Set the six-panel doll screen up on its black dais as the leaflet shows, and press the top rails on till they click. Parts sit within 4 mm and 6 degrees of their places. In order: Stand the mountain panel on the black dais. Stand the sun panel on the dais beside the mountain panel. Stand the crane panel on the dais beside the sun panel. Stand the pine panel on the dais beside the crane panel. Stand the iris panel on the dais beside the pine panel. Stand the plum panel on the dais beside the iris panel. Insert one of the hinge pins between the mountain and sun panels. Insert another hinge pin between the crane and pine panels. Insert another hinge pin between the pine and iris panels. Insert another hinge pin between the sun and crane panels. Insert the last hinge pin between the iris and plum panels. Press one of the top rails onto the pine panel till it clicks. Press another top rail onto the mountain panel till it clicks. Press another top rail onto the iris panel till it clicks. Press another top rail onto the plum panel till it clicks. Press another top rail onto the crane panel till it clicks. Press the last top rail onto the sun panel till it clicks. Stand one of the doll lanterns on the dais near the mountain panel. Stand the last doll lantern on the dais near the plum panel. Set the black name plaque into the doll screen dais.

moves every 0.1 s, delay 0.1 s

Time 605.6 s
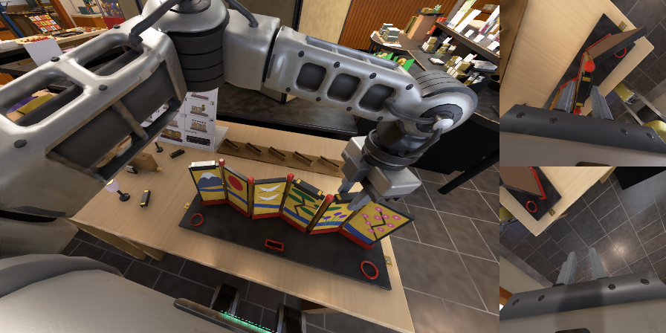C548 R628565286500600499565500576025e629519215 L554581298500600500512500401031e484514312 E516548

L500497501
L500489500
L499479501
L496472505500503498500
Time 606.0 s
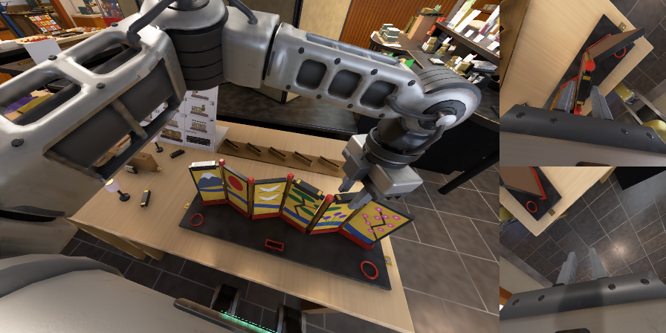C548 R628565286500600500565500576025e629519215 L554579299500600500512500401031e484513312 E516548

L491471511501507497500
L483483521500510496500
L476498528500511495500
L475508529500510495500e466505514
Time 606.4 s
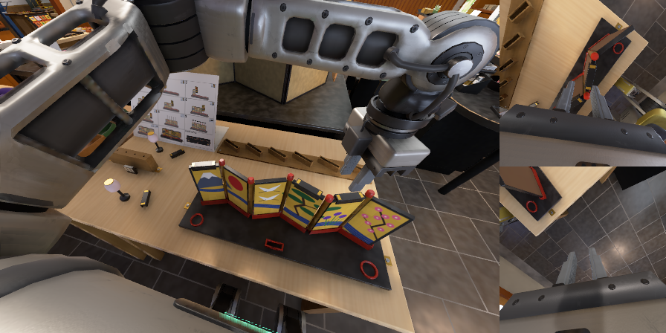C547 R628565286500600500565500576025e629519215 L548569305506600500501500400031e472509316 E516548

L477513526500510496503
L476517527499511496500
L472520530499513495500
L469521531499515494500
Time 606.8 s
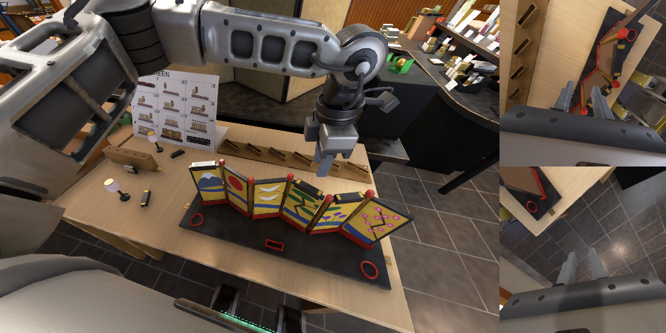C547 R628565286500600500565500576025e629519215 L539574316512599499487500401034e461513320 E516548

L467521530498515493500
L465521529498515493500
L464521527498516494500
L463521525497516494500
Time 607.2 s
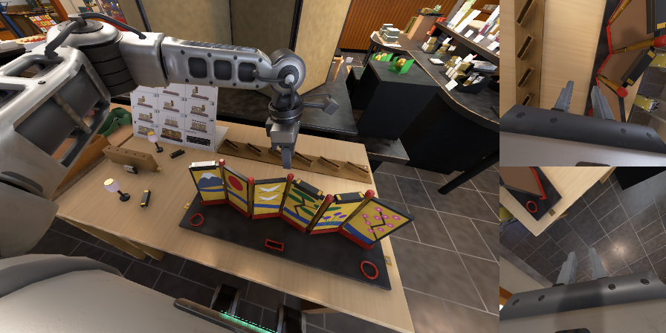C548 R628565286500600500565500576025e629519215 L523584330522597492462501407034e438525322 E516548

L462522524497515494500
L461522522497515495500
L460521520497515495500
L459521519496514495500
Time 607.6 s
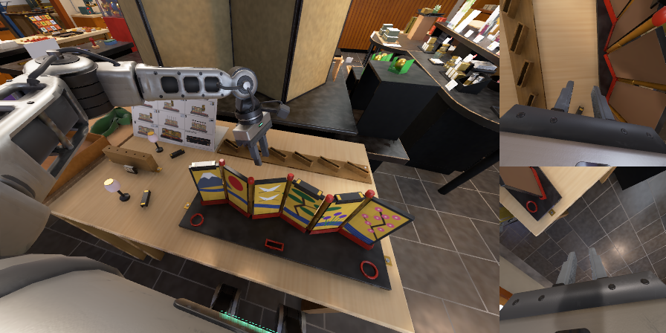C548 R628565286500600500565500576025e629519215 L506593340527595481442500418034e425533320 E516548

L459521517496512496500
L462520514497510497500e485508493
L467519511498508498500
L472526510
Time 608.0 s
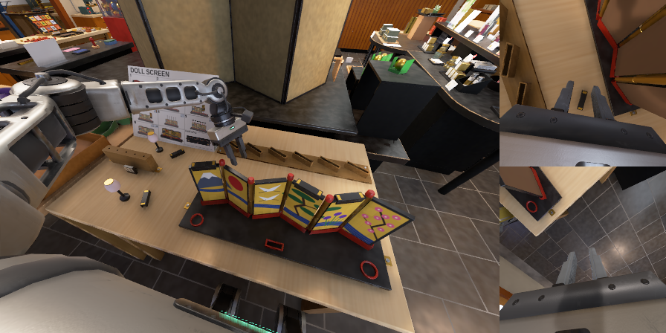C548 R628565286500600500565500576025e629519215 L489602347529592472430500429034e419538317 E516548

L477534508
L487531505
L496522502
L501512500
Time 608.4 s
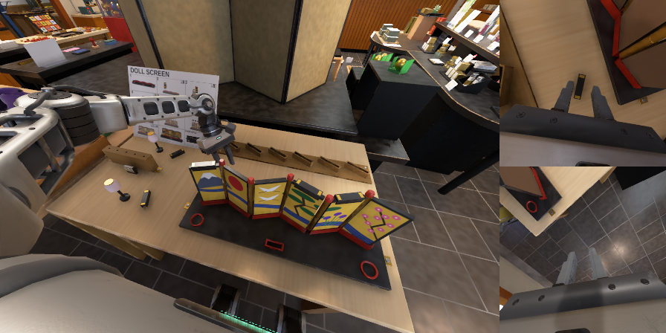C548 R628565286500600500565500576025e629519215 L481615350528591471428500430034e418544316 E516548

L501506500
hold
L500500500
hold
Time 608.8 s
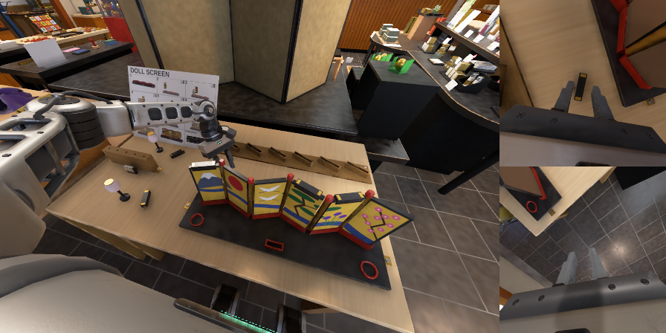C548 R628565286500600500565500576025e629519215 L481617350528591471428500430034e419545316 E516548

hold
L501506500500501500500
L501513501
L501515501
L501514500
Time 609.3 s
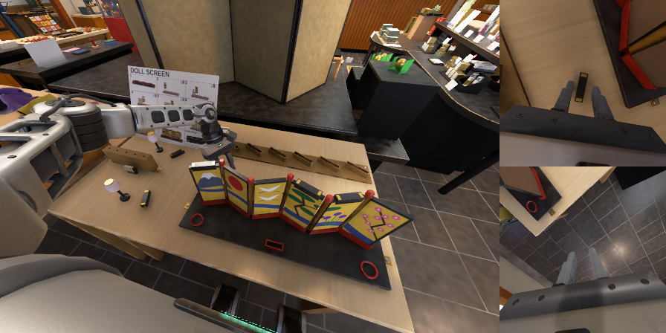C548 R628565286500600500565500576025e629519215 L481621350528591471428500431034e420547316 E516548

L501512500
L500511500
L500506500
hold
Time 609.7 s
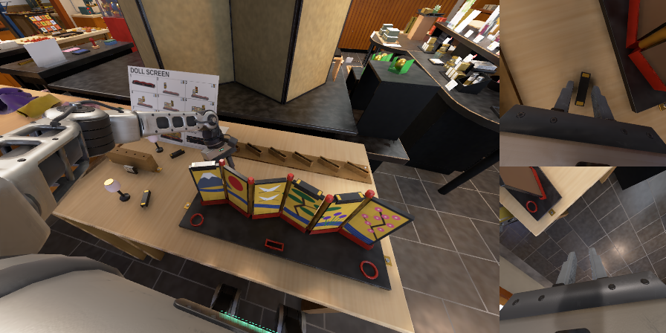C548 R628565286500600500565500576025e629519215 L481626350528591471428500431034e422549316 E516548

hold
L500500500500500500466
hold
hold
hold
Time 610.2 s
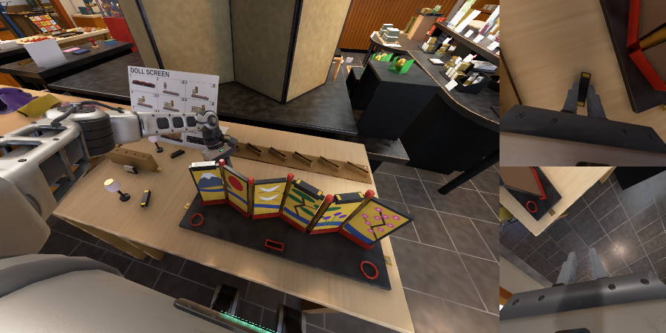C548 R628565286500600500565500576025e629519215 L482626350528591471428500431016e422549316 E516548

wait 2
L501488500
L503475499
L512464495
L522460489500499500500
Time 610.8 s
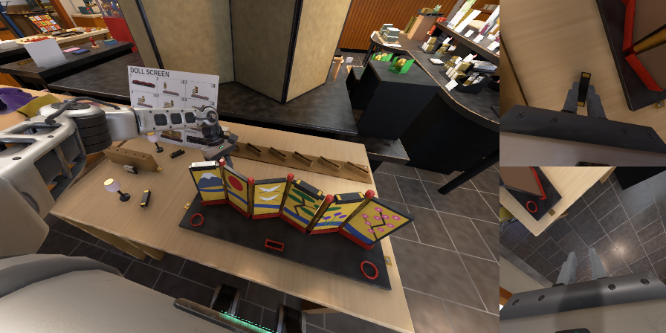C548 R628565286500600500565500576025e629519215 L482620350528591471428500431016e421547316 E516548

L532462485500498500500e503481504
L538468482e512484507
L543473480499498500500e518487508
L544475479
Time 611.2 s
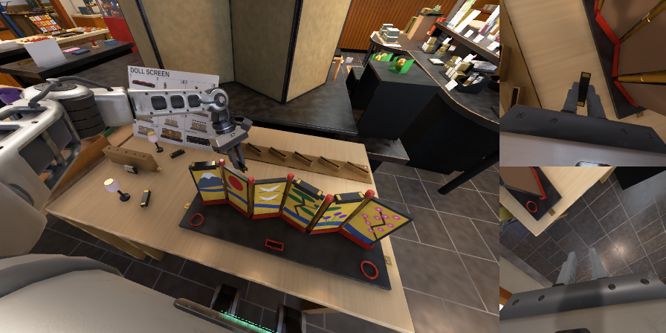C548 R628565286500600499565500576025e629519215 L497603343528592472429500429016e424538319 E516548

L545477479500498499500
L545478479500498499500
L545478479500498500500
L546478479500498500500
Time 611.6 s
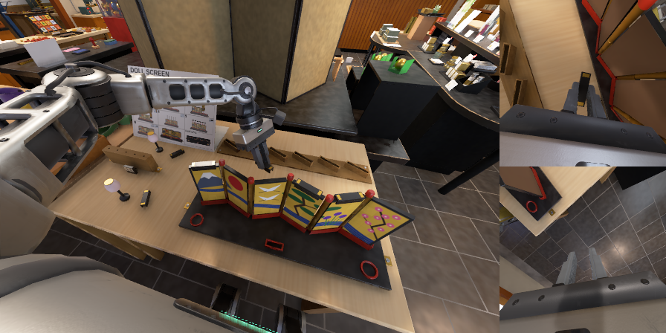C548 R628565286500600500565500576025e629519215 L517593334530591472431500427016e436534322 E516548

L546478479500498499500
L545478479500498499500
L545478479500498500500
L545478479500498500500e538484497
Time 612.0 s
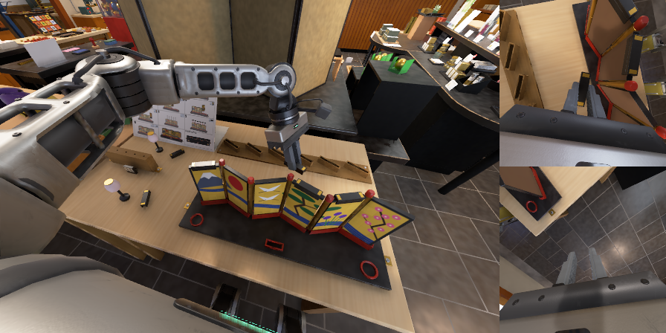C548 R628565286500600500565500576025e629519215 L534584326531591473433500425016e447530323 E516548

L544478478500498499500
L543478477500498500500
L543477476500498500500
L543476475500498500500
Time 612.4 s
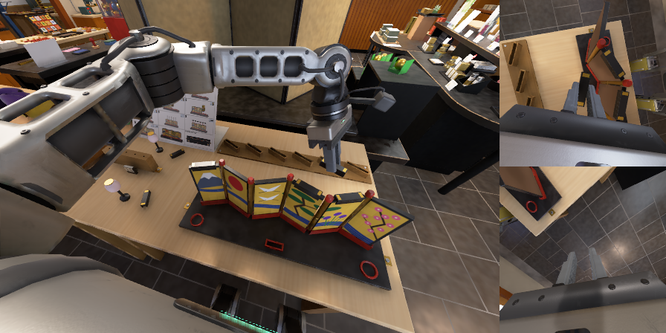C548 R628565286500600500565500576025e629519215 L554575316531591474436500424016e465524321 E516548

L540476473500498499500
L536476471500498499500
L527479471
L516482473500499500500
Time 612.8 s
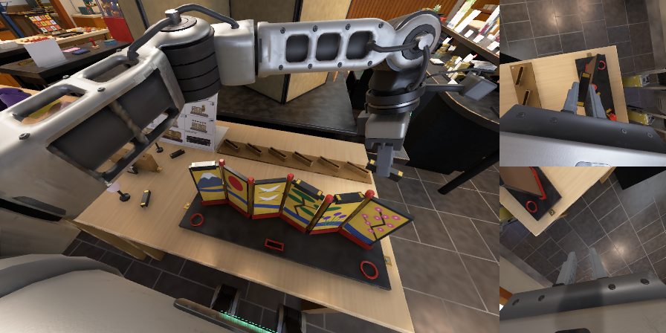C548 R628565286500600499565500576025e629519215 L573563303532591475438500422016e484517313 E516548

L506490478
L499501483
L497518488
L497531492
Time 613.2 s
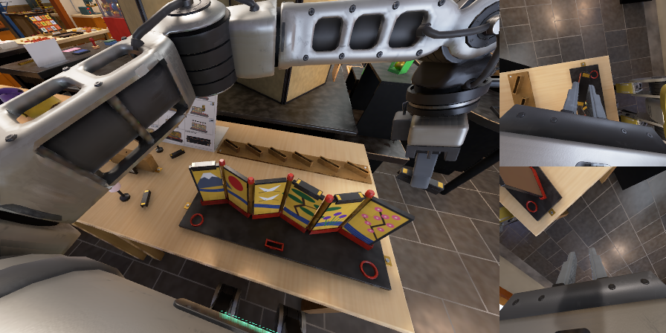C548 R628565286500600500565500576025e629519215 L575561294532591475439500421016e485517312 E516548

L498531496
L499523499
L500514500
L500507500
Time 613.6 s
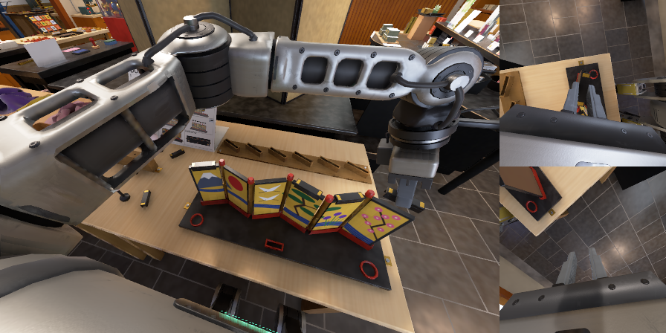C548 R628565286500600500565500576025e629519215 L574572292532591475438500421016e485521313 E516548

hold
hold
hold
L501504501
L501507501
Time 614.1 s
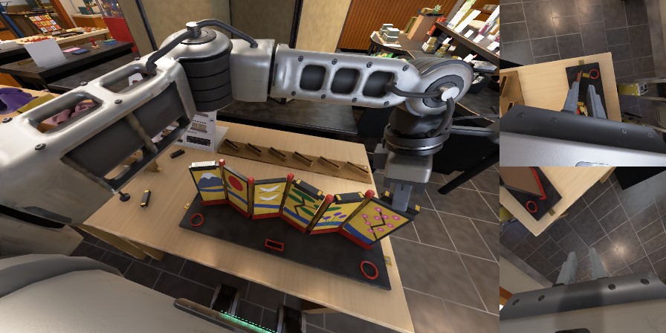C548 R628565286500600500565500576025e629519215 L574574292532591475438500421016e485522313 E516548

L501509501
L500508501
L500509500
L500510500
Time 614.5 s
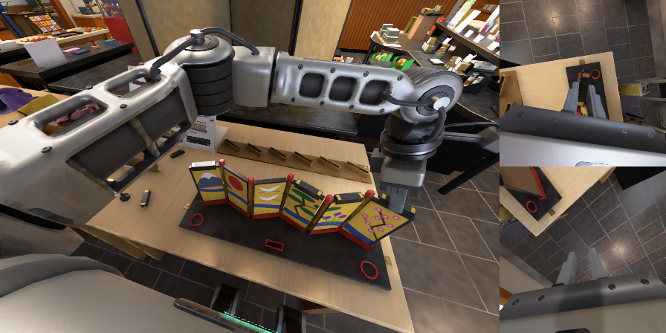C548 R628565286500600500565500576025e629519215 L575577293532591475438500421016e485524313 E516548

L501511499
L501510499
L501511499501500501500
hold
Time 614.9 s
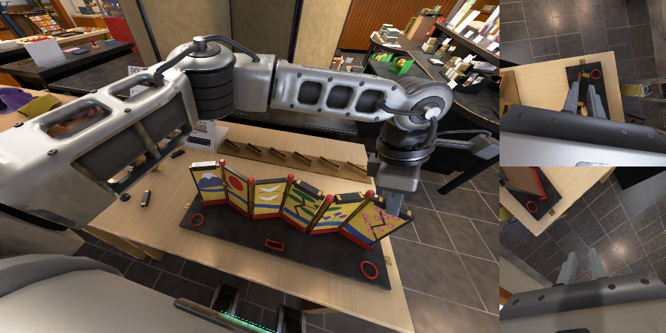C547 R628565286500600500565500576025e629519215 L575580293533591475439500421016e486525313 E516548

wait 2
L500505499500500501500
L500501500500500500515
L500500500
hold
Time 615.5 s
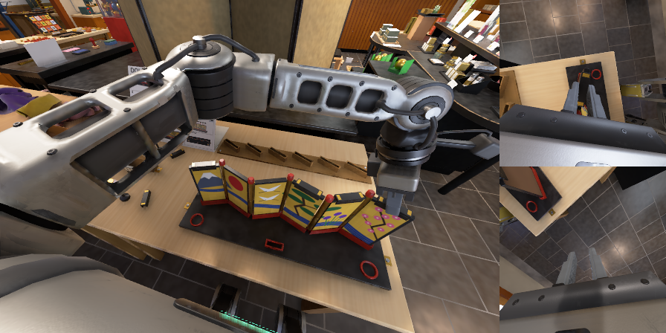C548 R628565286500600499565500576025e629519215 L575580293533591475439501421016e485525313 E516548

hold
hold
hold
L500497500
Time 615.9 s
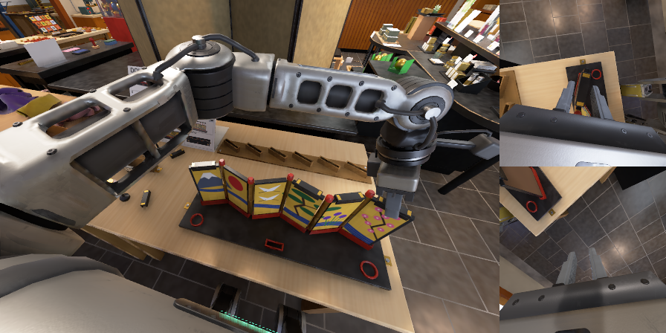C548 R628565286500600500565500576025e629519215 L575580293533591475439501421031e485525313 E516548

L500488500500499500500
L498478502500497500500
L490474508500493500500
L480477515500489500500e475479509
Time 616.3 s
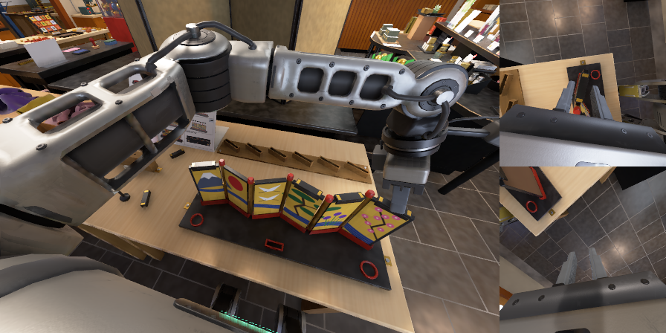C548 R628565286500600500565500576025e629519215 L574573293534591476441501419031e484522313 E516548

L469487522500485500500
L462496527500482500500
L459502528500481500500
L460504527500481500500
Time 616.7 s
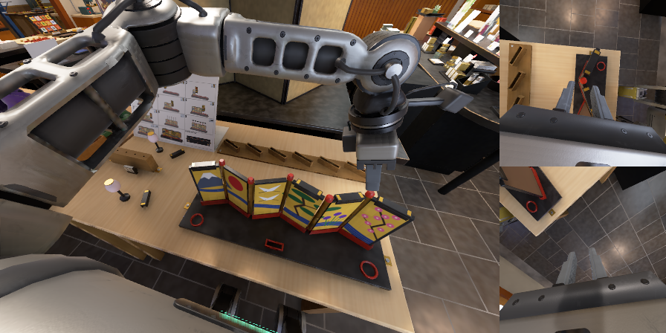C548 R628565286500600500565500576025e629519215 L558569305539591487466501406031e465514319 E516548

L462505526499481500500
L463504526499482500500
L463504525500482501500
L464504523500481501500
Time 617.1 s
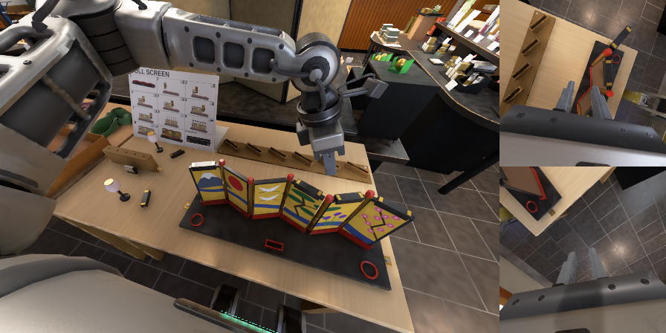C548 R628565286500600500565500576025e629519215 L541571316542591498493501400031e447512321 E516548

L464504522500481501500
L463504520500481500500e466494494
L463503519500481500500e467494492
L462503517500482500503e468497491
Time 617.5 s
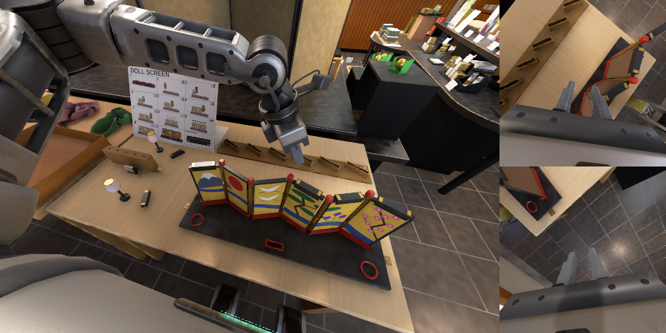C548 R628565286500600500565500576025e629519215 L527572324541591508519500402031e435511319 E516548

L462504515500482501500e469500491
L462504514500481501500e469498489
L461504513500481500500
L461504511500481500500
